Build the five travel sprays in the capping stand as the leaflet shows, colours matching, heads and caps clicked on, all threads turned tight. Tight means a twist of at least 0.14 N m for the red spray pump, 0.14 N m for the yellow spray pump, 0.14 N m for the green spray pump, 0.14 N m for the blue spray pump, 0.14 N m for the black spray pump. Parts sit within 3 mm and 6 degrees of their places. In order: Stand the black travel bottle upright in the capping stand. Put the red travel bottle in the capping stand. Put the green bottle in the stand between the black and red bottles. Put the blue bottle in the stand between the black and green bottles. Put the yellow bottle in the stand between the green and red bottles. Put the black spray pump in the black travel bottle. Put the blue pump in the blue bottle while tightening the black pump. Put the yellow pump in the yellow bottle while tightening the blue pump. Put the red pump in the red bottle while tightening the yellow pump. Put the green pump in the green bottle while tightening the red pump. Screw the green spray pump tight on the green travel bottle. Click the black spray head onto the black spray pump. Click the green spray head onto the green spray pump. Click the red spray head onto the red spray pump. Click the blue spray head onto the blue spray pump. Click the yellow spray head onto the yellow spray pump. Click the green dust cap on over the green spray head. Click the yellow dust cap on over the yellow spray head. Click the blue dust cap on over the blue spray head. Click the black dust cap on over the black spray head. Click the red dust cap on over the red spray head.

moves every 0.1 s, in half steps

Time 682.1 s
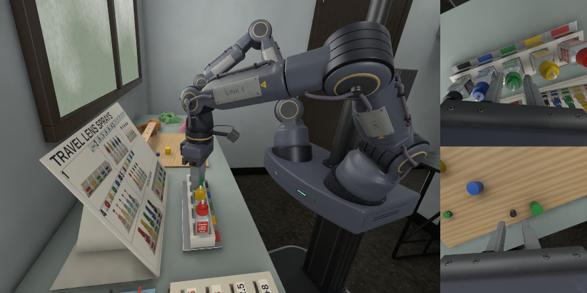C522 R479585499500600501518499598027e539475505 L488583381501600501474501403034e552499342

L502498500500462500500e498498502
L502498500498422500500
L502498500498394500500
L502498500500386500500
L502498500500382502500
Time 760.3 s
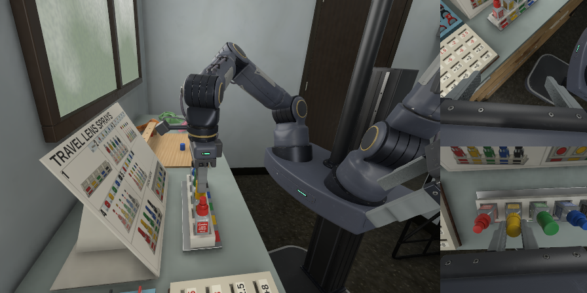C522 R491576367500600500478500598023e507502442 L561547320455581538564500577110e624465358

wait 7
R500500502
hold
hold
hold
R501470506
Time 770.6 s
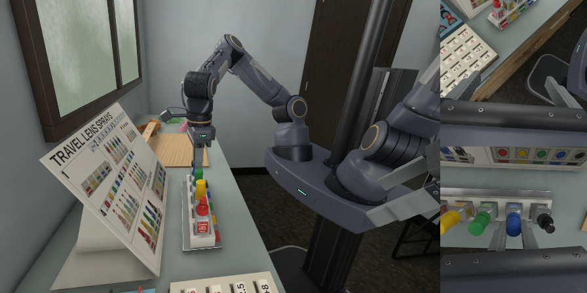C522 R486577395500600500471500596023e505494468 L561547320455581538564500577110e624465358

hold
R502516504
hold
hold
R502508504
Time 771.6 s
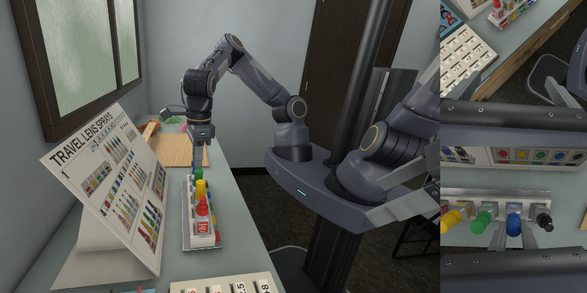C522 R486575395500600500471500596023e506494468 L560547320455581538564500577110e624465358

hold
hold
R502504502
R502508502500500500513
hold
hold
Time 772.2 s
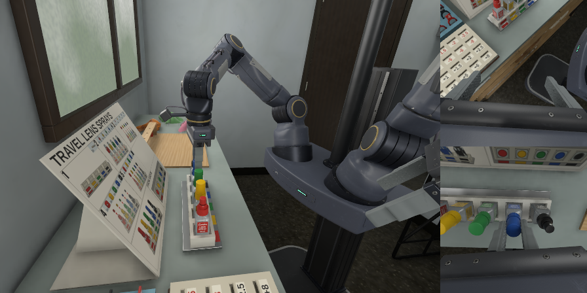C522 R486576395500600500471500596023e506494468 L560547320455581538564500577110e624465358

hold
hold
hold
hold
hold
R497472510500506498500
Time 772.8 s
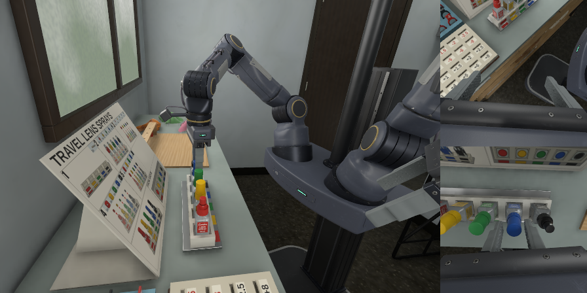C522 R486576395500600500471500596036e506494467 L560547320455581538564500577110e624465358

R493448521501518494500
R480450549502544486500
R469474573501568476500e500500548
R463490587498580470500e498508563
R461496588494582470500e500506566
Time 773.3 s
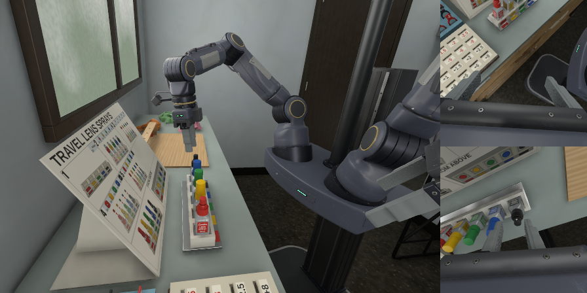C522 R479568411517598495522501598036e507492477 L560547320455581538564500577110e624465358

R462498583490582471500e507502570
R462496579487582473500e511502571
R459496578483580476500
R456496578479580480500
R453496577476580483500
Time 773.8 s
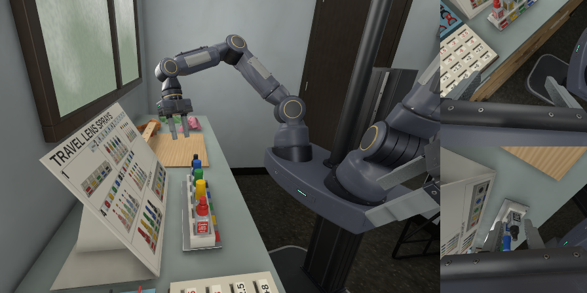C522 R467567431524590464582501557036e512492496 L560547320455581538564500577110e624465358

R449496577474582485500
R447494577472582489500
R446494581471584494500e550490564
R446494579470580500500e554490560
R444496580470580504500e553490550
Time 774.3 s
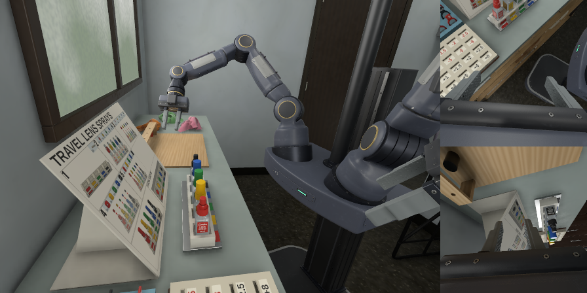C522 R453566451491576435599500487036e524489513 L560547320455581538564500577110e624465358

R442504580471582508500e550494544
R443516578471582512500
R451536571476576515500
R459550560482566516500
R473560542487546512500
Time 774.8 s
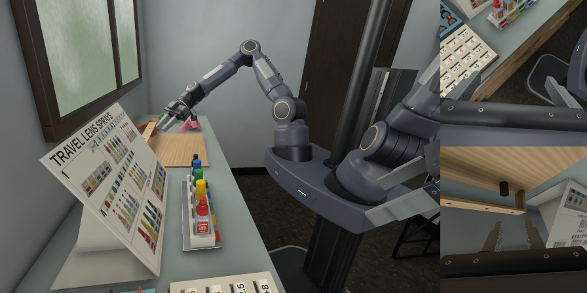C522 R440574469442558443570500428036e533493526 L560547320455581538564500577110e624465358

R487560524493526507500
R495552509499512504500
R500542500
R502524498500500502500
hold
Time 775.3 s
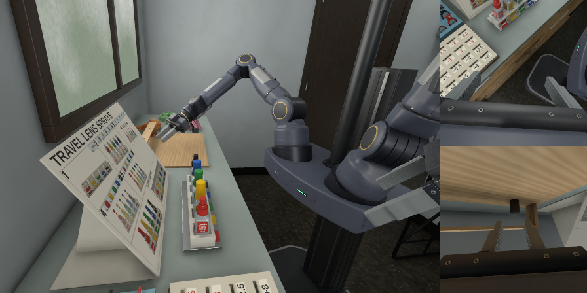C522 R438585471436556447564500423036e531507536 L560547320455581538564500577110e624465358

hold
hold
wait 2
R504498498
hold
hold
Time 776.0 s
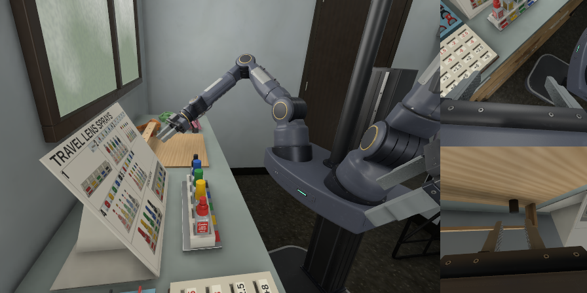C522 R439585471436556447564500423036e531507536 L560547320455581538564500577110e624465358

hold
R484516484
R466532468
R454544457
R455542461
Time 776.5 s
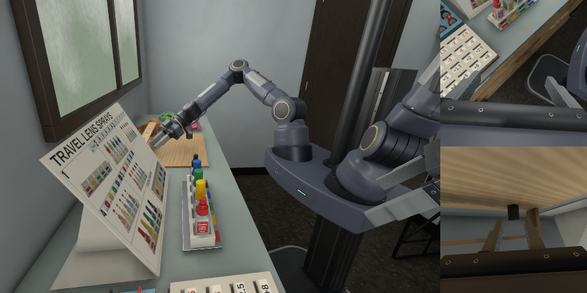C522 R431592464436556447564500423036e523514534 L560547320455581538564500577110e624465358

R464534468
R475524477
R489510489500502500500
hold
hold
R504498501500500500478
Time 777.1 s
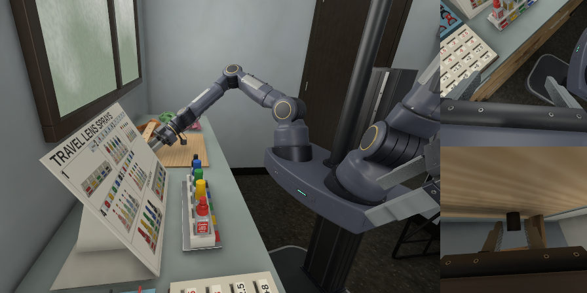C522 R426597460436556447564500423036e516520531 L560547320455581538564500577110e624465358

hold
R502498500
hold
hold
hold
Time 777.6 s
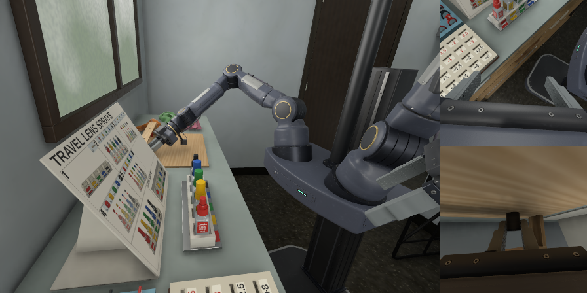C522 R427597460436556447564500423023e516520531 L560547320455581538564500577110e624465358

hold
hold
R520482514
R538466527500498500500
R558450527500494500500
R569444505500488500500
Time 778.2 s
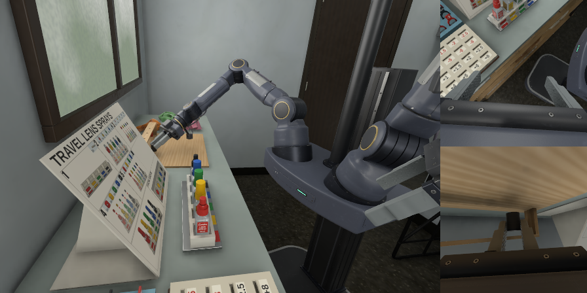C522 R435590465437556446566500425022e523513534 L560547320455581538564500577110e624465358

R576440464500478500500
R579440423500468500500
R580442397500460500500e510444466
R581444395500460500500
R583444395500460498500
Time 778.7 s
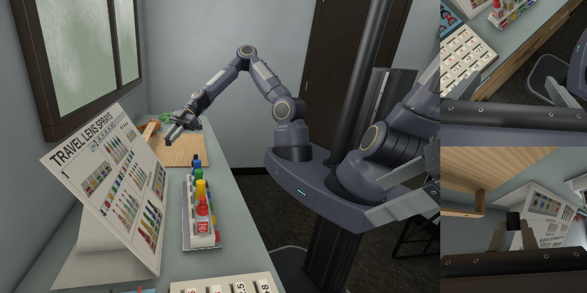C522 R455575444456556430585500447022e529498528 L560547320455581538564500577110e624465358

R584442397500460498500
R582442397500460500500
R580444399498460500500
R577448408498462500500
R572454414500464500500e492482467
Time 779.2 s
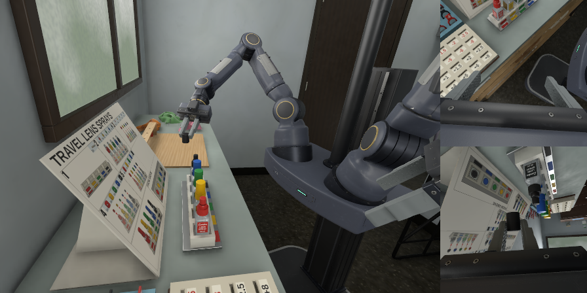C522 R475561418482556419598500479022e530487516 L560547320455581538564500577110e624465358

R560480430500470500500e479500476
R544510448500480500500
R525530473498488500500
R513532488
R504522499
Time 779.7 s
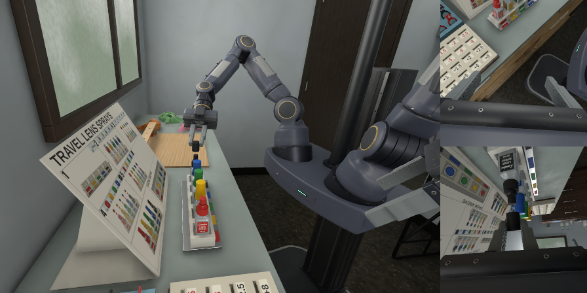C522 R483565409494556417600500492023e523490513 L560547320455581538564500577110e624466358

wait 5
R500498502
hold
hold
hold
R502512502
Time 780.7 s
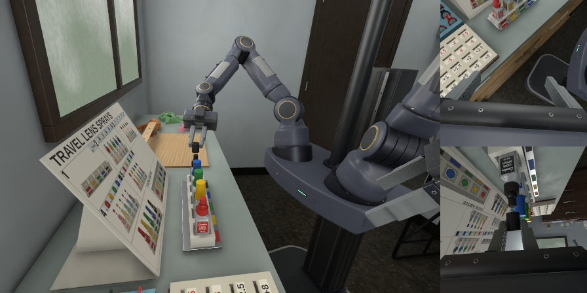C522 R483565409493556417600500492023e522491513 L560547320455581538564500577110e624466358

R502526502
R502532502
R502528502
R504526501502500500500
R502526500
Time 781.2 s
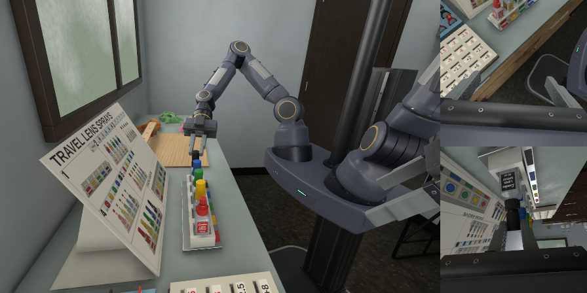C522 R483573409493556418600500492023e518495514 L560547320455581538564500577110e624466358

R502524500
R502522500
R500522502
R500522502
hold
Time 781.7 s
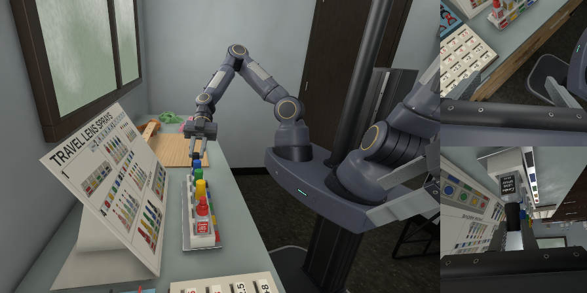C522 R483574409493554416600500492023e516499516 L561547320455581538564500577110e624465358

hold
hold
R500512502
R500504502
R500496502
R502490504
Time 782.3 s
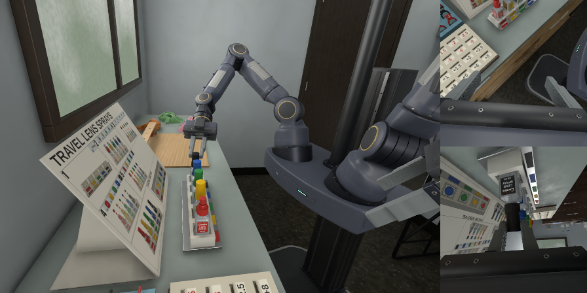C522 R483574409494556417600500492023e517497515 L560547320455581538564500577110e624466358

R502488502
R502492504
hold
hold
R500504502
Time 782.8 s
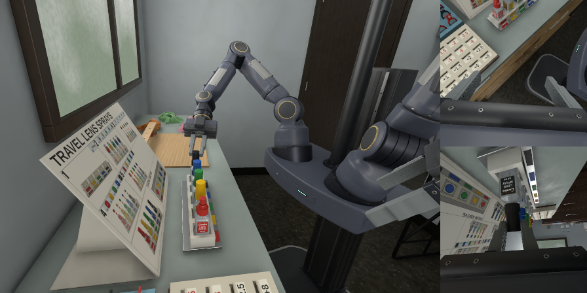C522 R483573409494556417600500492023e518496514 L560547320455581538564500577110e624466358

R502508502500500500513
hold
hold
hold
hold
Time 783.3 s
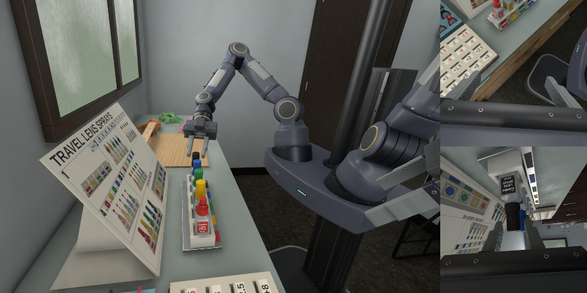C522 R483574409494556417600500492036e517497515 L560547320455581538564500577110e624465358

hold
hold
hold
R495472511500504500500
R487450526500510500464
R466458565498524502500
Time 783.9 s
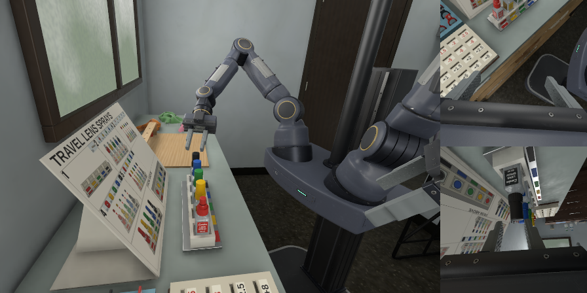C522 R481568412490556418599500487036e522492515 L560547320455581538564500577110e624465358

R446486602496536502500e560496557
R432504628494544501500e557516569
R430510632494546501500e553522566
R434512629494546503500
R432514632497548504500
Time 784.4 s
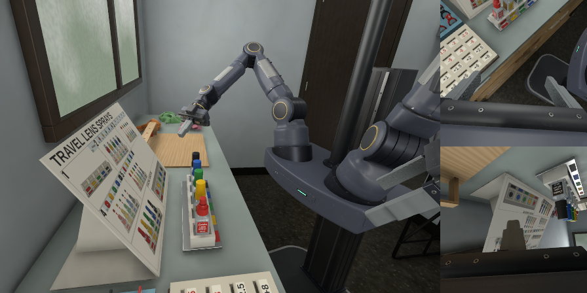C522 R463569445457552426587500450000e536495530 L560547320455581538564500577110e624465358

R430514634497548504500
R430512634496546502500
R433512636496546502500
R435512635497548504500
R435512635497548506500
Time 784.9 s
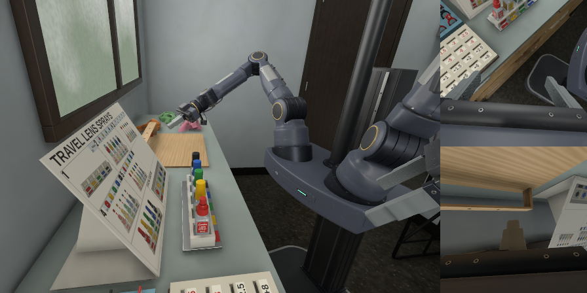C522 R445573480429549449558500419000e546503541 L560547320455581538564500577110e624465358

R435512635499546504500
R435512637499546504500
R439514635499546504500
R447520620499542506500
R456526600499536504500
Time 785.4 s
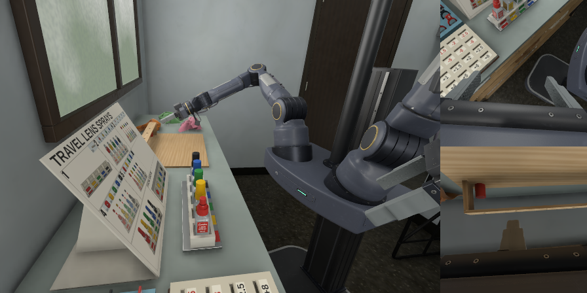C522 R429578513413545479523500403000e548517549 L560547320455581538564500577110e624465358

R470538566501524504500
R483548538500514502500e494570517
R492552519500508502500e496562513
R499542506e497550508
R500524500e501534506
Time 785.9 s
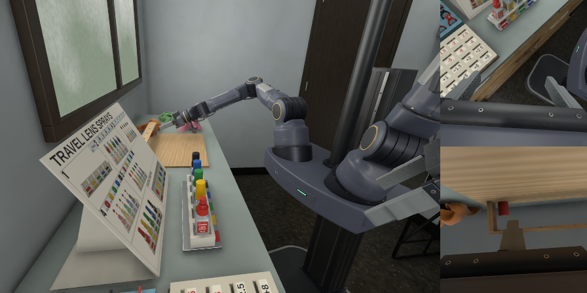C522 R426590521411544488514500401000e546533553 L560547320455581538564500577110e624465358

R502506500
hold
hold
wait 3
R502496498
hold
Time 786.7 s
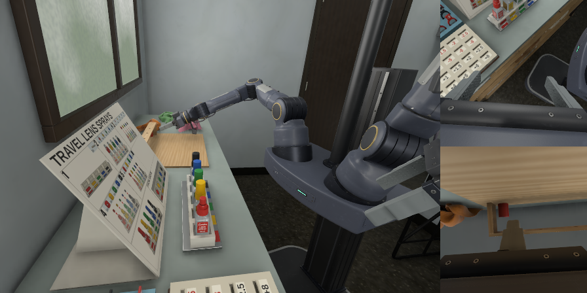C522 R426590521411544488514500401000e547535553 L560547320455581538564500577110e624465358

hold
hold
R483510496
R465520492
R452528490
R454526490
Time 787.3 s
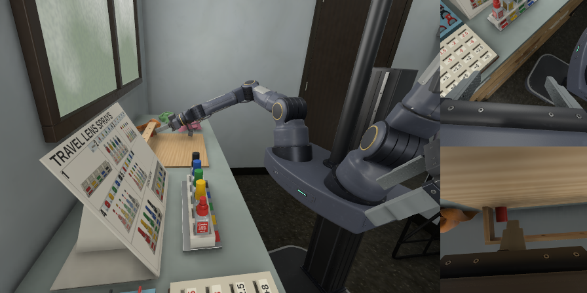C522 R420594520411544488514500401000e541539551 L560547320455581538564500577110e624465358

R461522491
R469516494
R475512497500502500500
R477510497
R486506504
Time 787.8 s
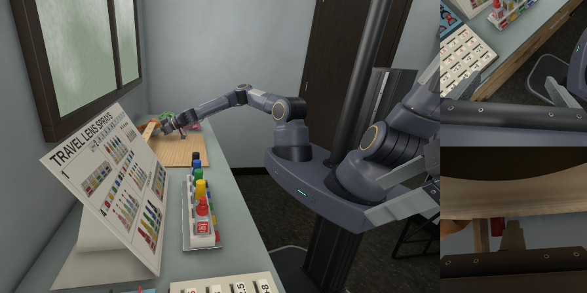C522 R411599518411544488513500401000e532543548 L560547320455581538564500577110e624465358

R495498511
R502496516500500500500
R504496516
R511498511
R523498507
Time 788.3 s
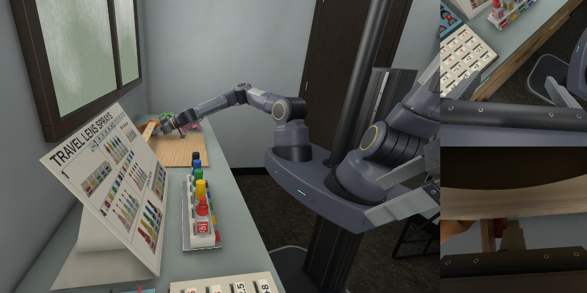C522 R410599521411544488513500401000e532542548 L560547320455581538564500577110e624465358

R529498506
R529498504
R518498500
R505498493
R493498491
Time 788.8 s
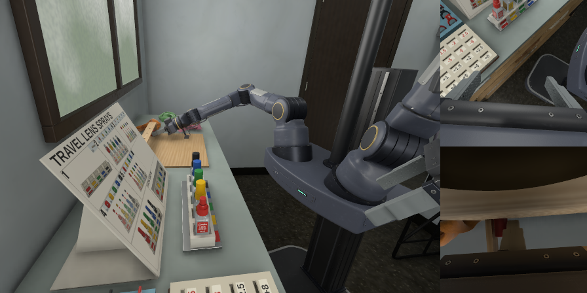C522 R415599521411544488513500401000e537543550 L560547320455581538564500577110e624465358

R483496492
R486498502
R497498506
R511498509
R523496505
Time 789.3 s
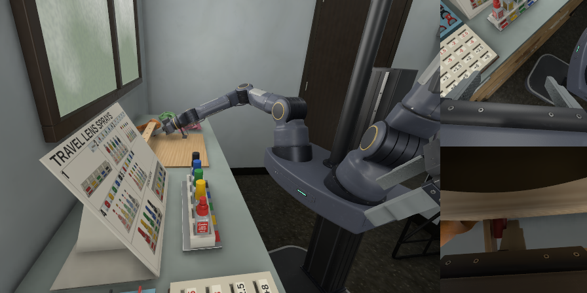C522 R413599521411544488514500401000e535542549 L560547320455581538564500577110e624465358

R529496506
R529496504
R518498500
R507498493
R493498491
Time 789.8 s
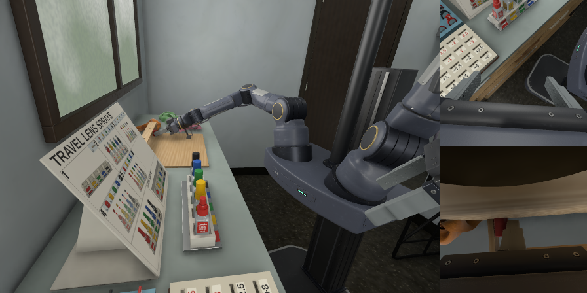C522 R418599522411544488513500401000e540543551 L560547320455581538564500577110e624465358

R483498492
R484498502
R497498508
R513496508
R525498505
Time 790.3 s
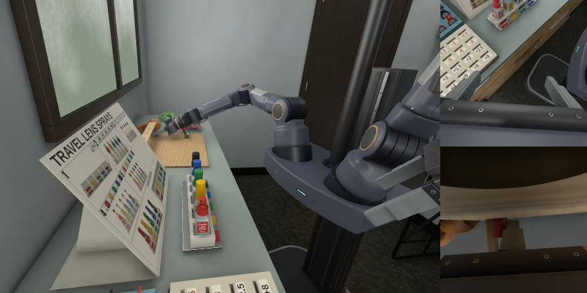C522 R416599522411544488514500401000e538542550 L560547320455581538564500577110e624465358

R527498505
R527498505
R518498500
R513496494
R521486493
